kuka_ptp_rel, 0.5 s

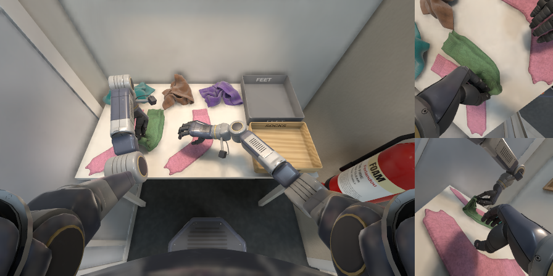R joints 21 32 -64 60 107 -45 -91, 495 89 865, 11 56 -82, 17 80 57, 50, tips 15 14 125, 21 79 126, 4 79 125, -13 80 122, -27 82 110. L joints 6 45 9 53 -10 -104 -25, 501 294 883, -69 14 -71, -70 14 70, 0, tips 15 -37 126, 22 -51 126, 4 -52 126, -12 -47 122, -27 -49 109. Torso joints 662. Base. Head 0 58. Camera 104 0 1508, 53 0 -85, 0 -100 0

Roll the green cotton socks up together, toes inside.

R: PTP_REL {A1 -0.08, A2 0.04, A3 0.06, A4 -0.13, A5 0.08, A6 -0.03, A7 -0.07}
R: GRIP(50.1)
L: PTP_REL {A1 0.19, A2 -13.18, A3 4.34, A4 21.07, A5 7.09, A6 4.73, A7 -8.38}
